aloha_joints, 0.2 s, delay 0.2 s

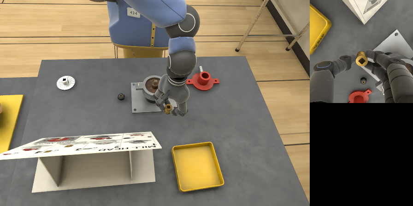R joints 139 5 -124 104 -51 41 -39, 676 112 100, -1 0 -100, -68 -73 0, 18, tips 0 -23 176, 15 18 179, -15 17 178. Torso joints 455. Base. Camera 1050 9 763, -51 6 -86, 0 100 7
[2.417, 0.087, -2.160, 1.807, -0.883, 0.713, -0.679, 0.12, 0.000, -0.023, 0.176, 0.015, 0.018, 0.179, -0.015, 0.017, 0.178, 0.455, 0.000, 0.000, 0.000]

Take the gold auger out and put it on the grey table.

[2.331, 0.050, -2.194, 1.774, -0.852, 0.629, -0.679, 0.02, 0.000, -0.013, 0.173, 0.015, 0.009, 0.176, -0.015, 0.011, 0.176, 0.455, 0.000, 0.000, 0.000]
